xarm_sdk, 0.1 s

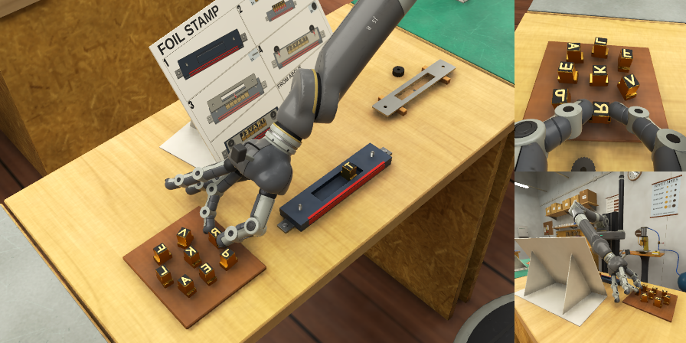R 498 609 39, -2 79 -61, 100 5 3, 16, tips 0 -20 176, 30 120 161, 0 19 178, -30 122 159. Camera -109 920 882, 58 -38 -72, -61 -79 -7
arm.set_servo_cartesian([497.7, 609.3, 39.4, 177.3, -52.0, 94.9])
arm.set_gripper_position(87)
arm.move_thumb(0.0, -19.9, 175.8)
arm.move_index(30.3, 119.9, 161.3)
arm.move_middle(0.0, 19.1, 177.7)
arm.move_ring(-30.3, 121.5, 159.5)

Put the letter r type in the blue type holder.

arm.set_servo_cartesian([497.7, 609.3, 39.5, 177.3, -52.0, 94.9])
arm.set_gripper_position(0)
arm.move_thumb(0.0, -9.7, 171.3)
arm.move_index(30.3, 111.9, 167.3)
arm.move_middle(0.0, 3.1, 171.0)
arm.move_ring(-30.3, 113.5, 165.5)
